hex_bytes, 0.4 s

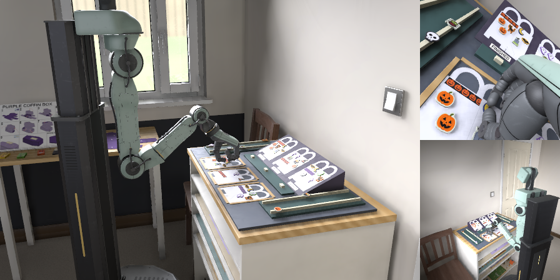R 65 603 1588, 0 100 0, 98 0 21, 0, tips 23 42 129, 25 67 131, 8 52 90, -13 48 80. Base. Camera 619, -1 30 95, 100 2 0

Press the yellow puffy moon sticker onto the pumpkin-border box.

801801870800800800FF18018418048017E0802800800800800800800800800800
